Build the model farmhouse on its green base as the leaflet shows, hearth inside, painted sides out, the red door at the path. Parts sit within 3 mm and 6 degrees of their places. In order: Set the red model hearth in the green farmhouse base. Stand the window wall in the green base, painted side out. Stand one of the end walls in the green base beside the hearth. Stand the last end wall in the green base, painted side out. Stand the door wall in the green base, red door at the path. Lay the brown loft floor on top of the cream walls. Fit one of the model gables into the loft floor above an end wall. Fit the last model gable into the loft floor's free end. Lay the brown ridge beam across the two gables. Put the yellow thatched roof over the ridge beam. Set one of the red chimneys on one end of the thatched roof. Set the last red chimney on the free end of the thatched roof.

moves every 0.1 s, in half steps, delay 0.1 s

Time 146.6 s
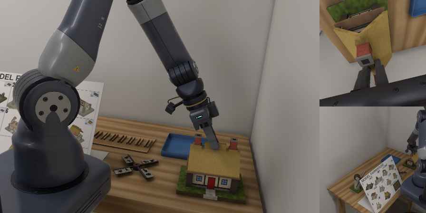C519 R543592431548587491517501599018e476469412

hold
hold
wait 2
R499480498
R496460500
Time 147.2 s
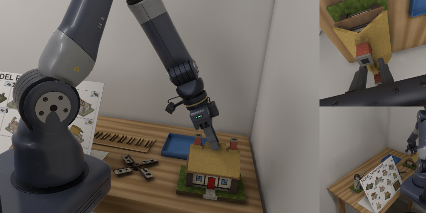C519 R543592431548587491517501599027e476469412

R485446502
R468438505
R449440507
R432448511500500500524
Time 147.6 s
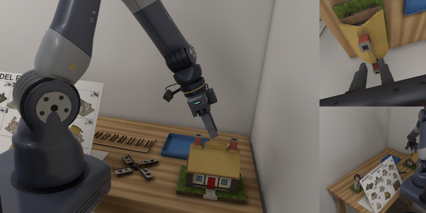C519 R539581432548587491517500599027e466465406

R424452513
R424456513
R424458513
R424460513
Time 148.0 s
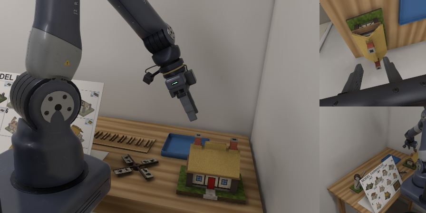C519 R523570435548587491517500599049e451460398

R434466511
R450474506
R473486505
R492496502
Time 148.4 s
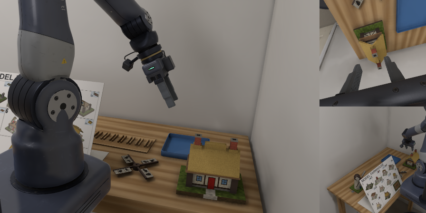C519 R509563437548587491517500598051e441459389

hold
hold
hold
hold
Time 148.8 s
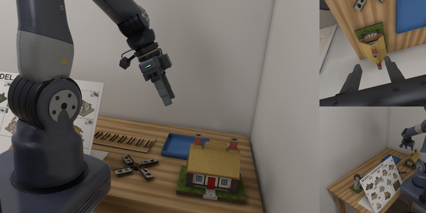C519 R508562437548587491517500598051e440459389

hold
hold
hold
hold
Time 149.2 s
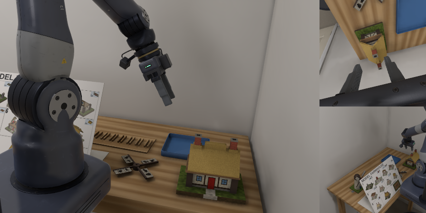C519 R508562437548587491517500598051e440459389

hold
hold
hold
hold
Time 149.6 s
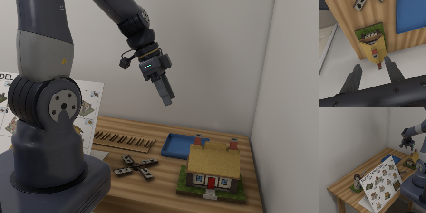C519 R508562437548587491517500598051e440459389

done
